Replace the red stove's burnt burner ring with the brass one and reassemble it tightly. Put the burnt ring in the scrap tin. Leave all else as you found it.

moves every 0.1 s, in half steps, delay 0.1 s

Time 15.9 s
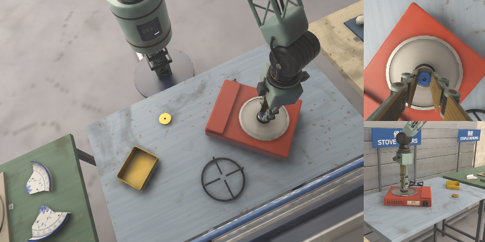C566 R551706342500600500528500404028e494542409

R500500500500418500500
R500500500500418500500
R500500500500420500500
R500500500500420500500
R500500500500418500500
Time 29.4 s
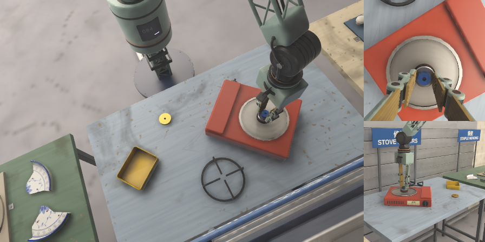C566 R551705342500600500465500594038e494542409

R500500500500582500500
R500500500500572500500
R500500500500540500500
hold
hold
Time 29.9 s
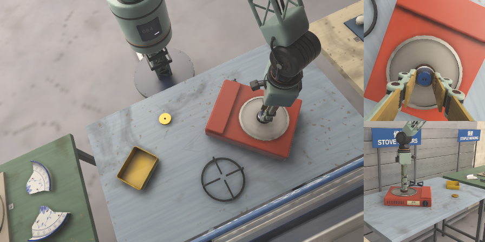C566 R551705342500600500513500599038e494542409

R500500500498500499479
hold
hold
hold
hold
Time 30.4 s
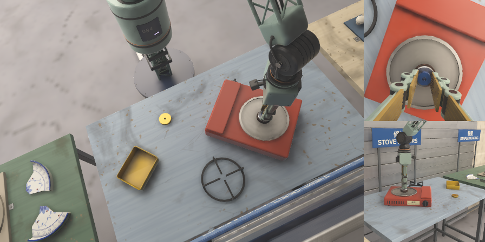C566 R551705342500600500513500599029e494542410

hold
R500500500500488500500
R500500500500458500500
R500500500500432500500
R500500500500420500500
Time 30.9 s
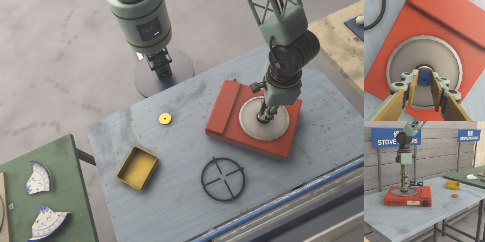C566 R551705342500600500485500599028e494542410

R500500500500420500500
R500500500500420500500
R500500500500418500500
R500500500500418500500
R500500500500420500500
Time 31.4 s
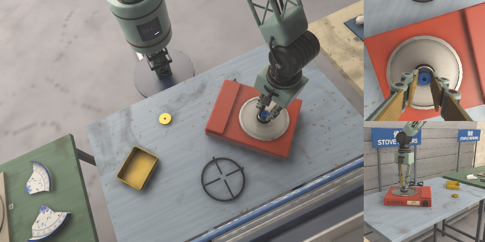C566 R551705342501600500420500560028e494542409

R500500500500420500500
R500500500500418500500
R499500502500418500500
R499500502500418500500
R499500502500420500500
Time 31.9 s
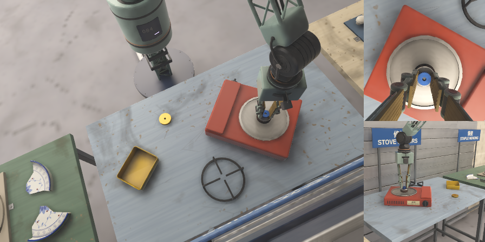C566 R551705342500600500401500488028e494542409

R499500502500420500500
R499500502500420500500
R499500502500418500500
R499500502500418500500
R499500502500420500500
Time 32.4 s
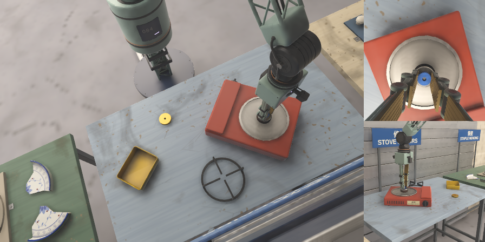C566 R551705342500600500437500422028e494542409

R499500502500420500500
R499500502500418500500
R497500500500418500500
R497500500500420500500
R497500500500420500500
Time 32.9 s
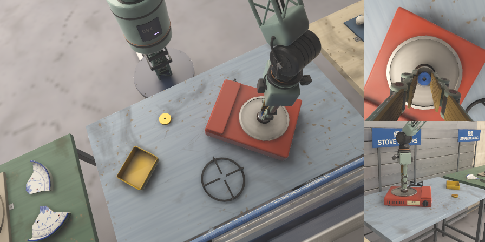C566 R551705342500600500508500400028e494542410

R497500500500418500500
R498500499500418500500
R498500499500420500500
R498500499499420502500
R498500499499418502500
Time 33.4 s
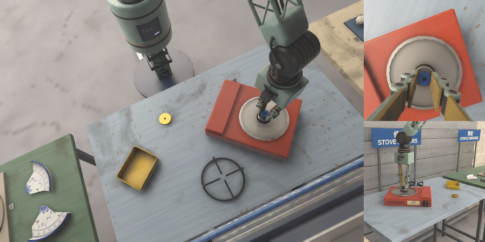C566 R551705342500600500575500434028e494542410

R498500499500418500500
R498500499500418500500
R498500499500424500500
R498500499497454500500
R498500499498484499500
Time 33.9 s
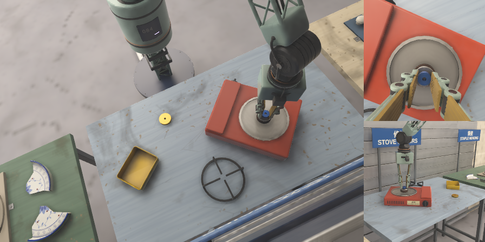C566 R551705342500600500600500494028e494542410

R500500500500498500500
hold
hold
hold
hold
R498500499500500500510
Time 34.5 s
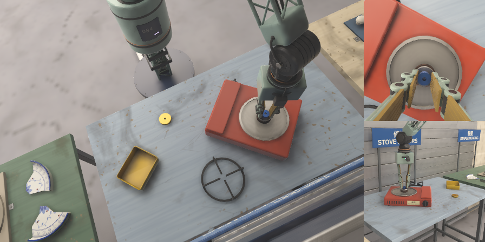C566 R551705342500600500600500495028e494542410

hold
hold
hold
R502500501500520500500
R500500500500552500500
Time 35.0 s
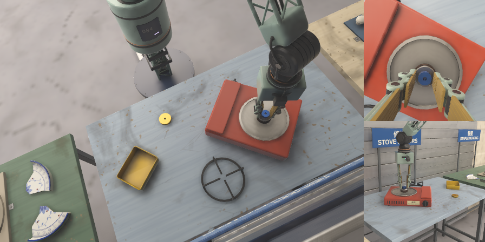C566 R551705342500600500599500489039e494542409

R500500500500574500500
R500500500500580500500
R500500500500582500500
R500500500500582500500
R500500500500580500500
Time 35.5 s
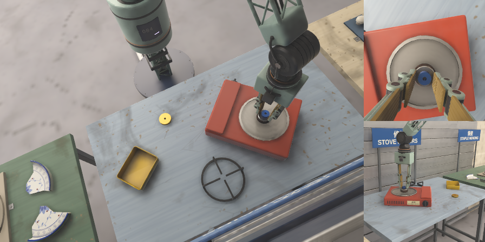C566 R551705342501600500566500425039e494542410

R500500500500580500500
R500500500502582501500
R500500500502582501500
R500500500500580500500
R500500500500580500500
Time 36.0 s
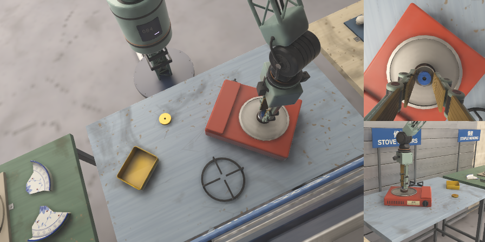C566 R551705342500600500496500400039e494542410

R500500500500582500500
R500502500500582500500
R500500500500580500500
R500500500500580500500
R500500500500582500500
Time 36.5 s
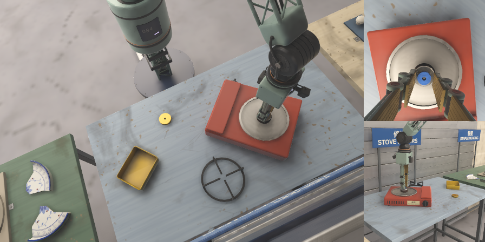C566 R551705342500600500428500431039e494542410

R502500501500582500500
R502500501500582500500
R500500500502580501500
R500500500500580500500
R501500498500582500500
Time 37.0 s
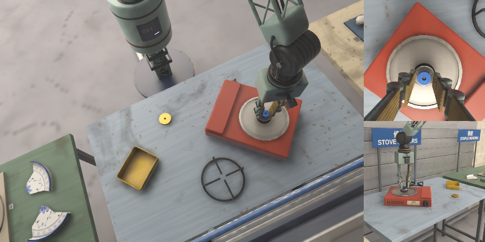C566 R551705342500600500400500501039e494542410

R500500500500582500500
R498500499500580500500
R499500502500580500500
R500500500500582500500
R500500500500582500500
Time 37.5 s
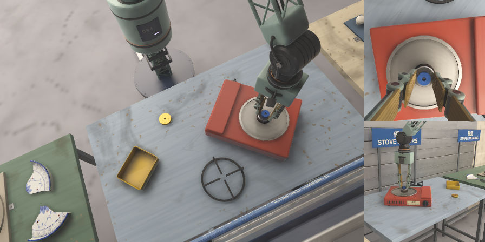C566 R551705342500600500429500570039e494542410

R500500500500580500500
R500500500500580500500
R500500500500582500500
R500500500500582500500
R500500500500568500500
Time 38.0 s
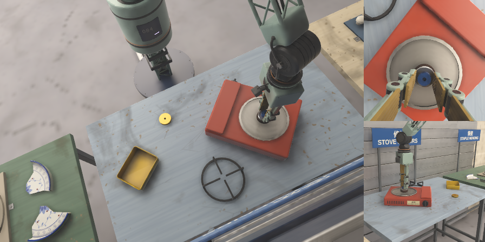C566 R551705342500600500498500600039e494542410

R500502500500536500500
hold
hold
R500498500500500500478
hold
hold
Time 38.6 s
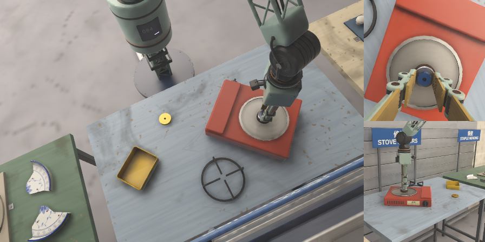C566 R551705342500600500515500599033e494542410

hold
hold
hold
R500500500500486500500
R500500500500454500500
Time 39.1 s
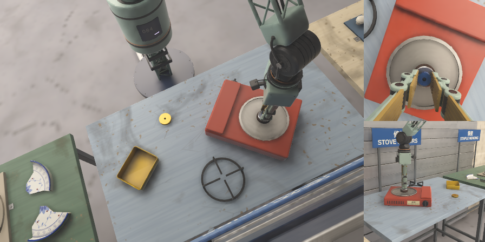C566 R551705342500600500511500599029e494542410

R500500500500428500500
R500500500500418500500
R500500500500418500500
R500500500500418500500
R500500500500416500500
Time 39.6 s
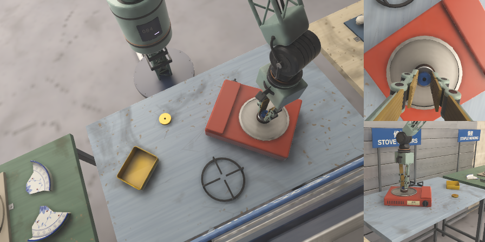C566 R551705342500600500441500581029e494542410

R502500501500416500500
R502500501500418500500
R499500502501418498500
R499500502501418498500
R499500502500418500500
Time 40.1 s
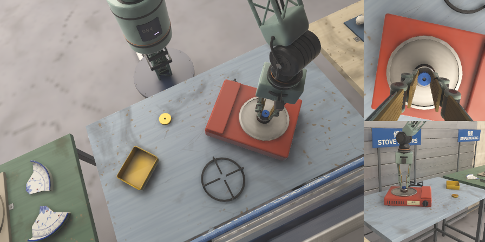C566 R551705342500600501401500516029e494542409

R499500502500416500500
R499500502500416500500
R499500502500418500500
R499500502500418500500
R499500502500418500500
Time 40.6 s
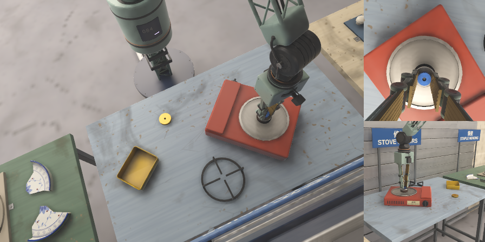C566 R551705342500600500419500441029e494542410

R499500502500418500500
R499500502500418500500
R499500502500416500500
R497500500500416500500
R497500500500418500500
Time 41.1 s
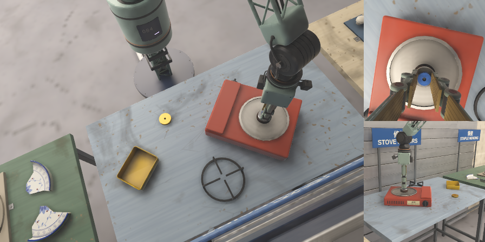C566 R551705342501600500484500401029e494542410

R497500500499418502500
R497500500499418502500
R497500500499416502500
R498500499500416500500
R498500499500418500500
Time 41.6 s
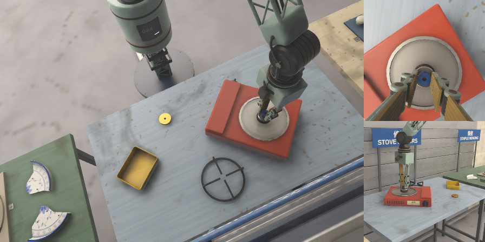C566 R551705342501600500559500419029e494542409

R498500499499418502500
R498500499499418502500
R498500499500416500500
R498500499500416500500
R498500499498418499500
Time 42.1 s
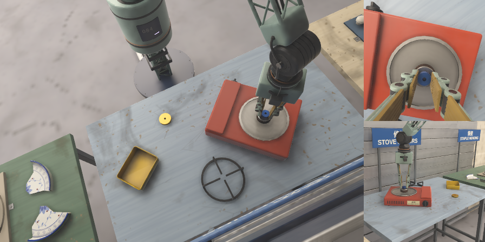C566 R551705342500600501599500484029e494542409

R498500499498418499500
R498500499500418500500
R501498498499442502500
R500494500
R500494500500496500500
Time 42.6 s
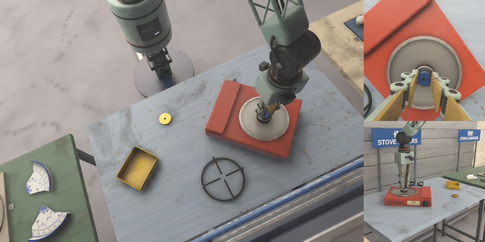C566 R551704342500600500592500540029e494542410

hold
hold
hold
R500490500
R505482504500504500500
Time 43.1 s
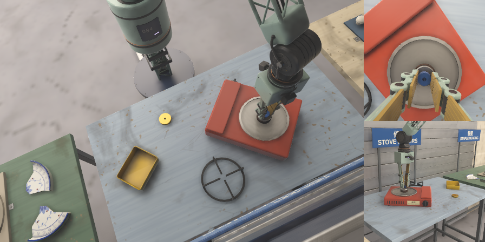C566 R551703342500600500592500540029e494541410

R525480524498520499500
R547490547498536499500
R567500564498548499500
R575508570498552499500
R577516574501554498500
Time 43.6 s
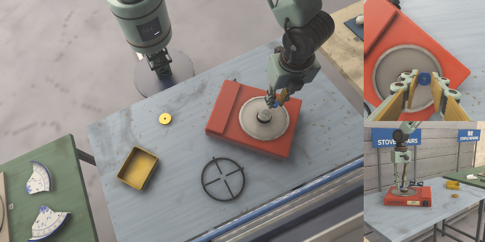C566 R564702355501600498600499507029e501539419

R576520576502556497500
R575526573502556497500
R574534572501556496500
R570548566502558497500
R562558560502558497500
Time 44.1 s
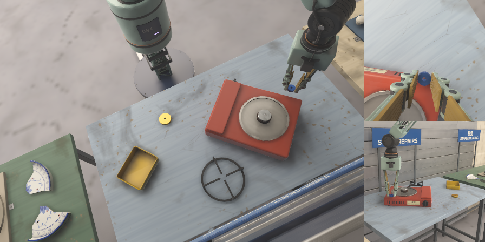C566 R584710374501600498589499455029e515545428

R550574546504560498500
R536584532503556500500
R518574516503538500500
R506550505501516498500
R498522499
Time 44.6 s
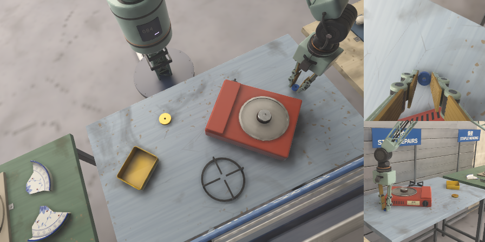C566 R593728382499600500565501424029e526559428

R498508499500502497500
hold
hold
hold
hold
hold
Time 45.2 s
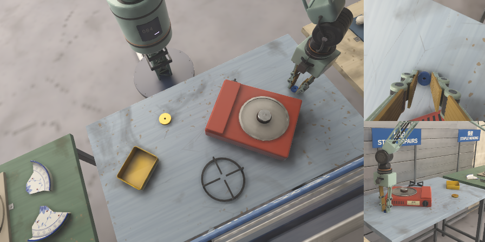C566 R593729382500600500564500423029e526559428

R500502500
hold
hold
hold
R500500500500500500513
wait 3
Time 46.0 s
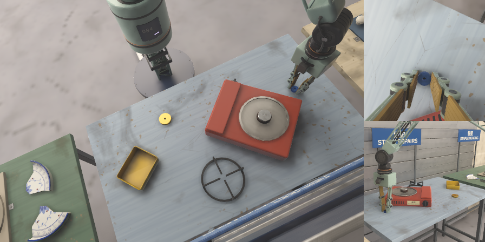C566 R593730382500600500564500423039e526559428

hold
hold
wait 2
R497472500498512496500
R496444499496530492526
R491420495494552485500
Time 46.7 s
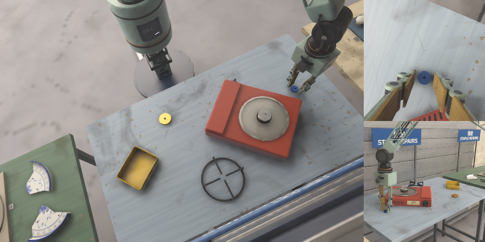C566 R592724382503600498556497417042e523553430

R485422491495570481500
R473422482497578478500
R468428473498582476500
R459442461501584476500
R453452453502584474500
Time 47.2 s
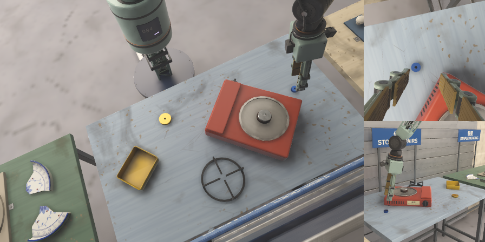C566 R585704376519597486484489402068e507533434

R446466449505582474500
R445476447505578474500
R443486443498554476500
R443492443489528479500
R438498442483516482500
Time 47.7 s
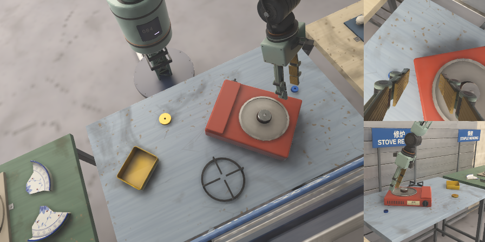C566 R570698361532591472432501427068e494525431

R438500442481512483500
R436500438481510483500
R433504436481510483500
R445510447483510487500
R457516457486508492500
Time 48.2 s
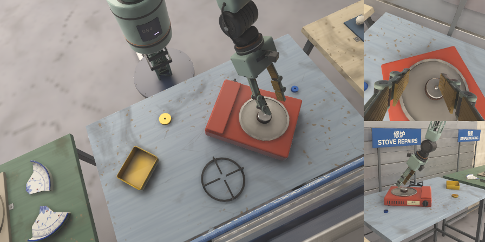C566 R554699346542579455425501434068e486525422

R475514473491504495500
R492508491496502499500
R500500500
hold
R500502500
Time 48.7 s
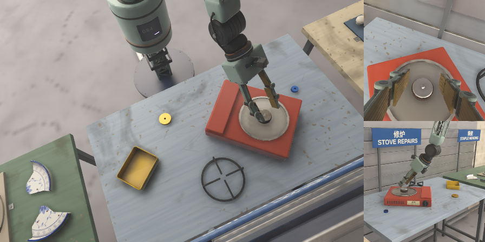C566 R550701343543576451424500435068e486528419

R500514500
R500528500
R501532498
R502524501
R500512500
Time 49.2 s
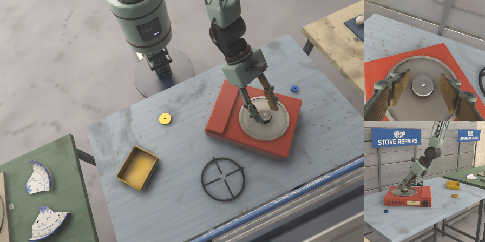C566 R551707343542576451424500435068e488532416

R500504500
hold
R500500500500500500467
hold
hold
hold
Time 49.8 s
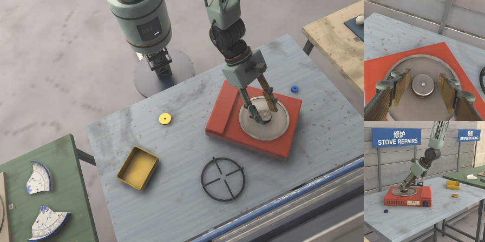C566 R551707343542576450424500435051e488532416

hold
hold
hold
hold
R500476500
R502454507
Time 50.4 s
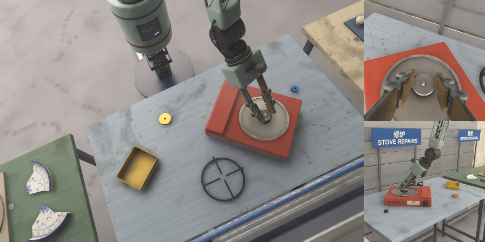C566 R551706342543576450424500435045e488531417

R514458538502496501500
R529484570500492503500
R539504588499490502500
R538514592500490500500
R538520592503488500500
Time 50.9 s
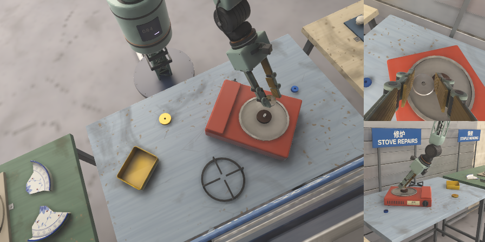C566 R558701360544576453428499431045e492526428

R538524592503486500500
R536530591503488500500
R537538586503488500500
R533550578503488500500
R529562570503488500500
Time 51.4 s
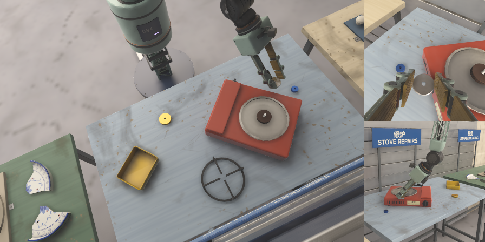C566 R567710384549577458435499424045e505531435

R523578553503488500500
R513582535503488500500
R505566516503492500500
R502544507
R500522500
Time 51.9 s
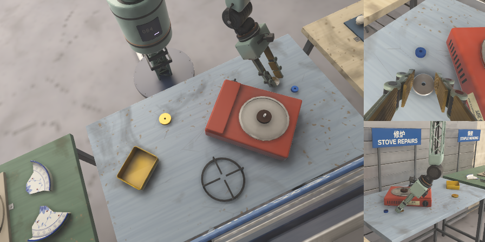C566 R571728392552577462441500419045e518546431

hold
hold
hold
R498502499500500500517
hold
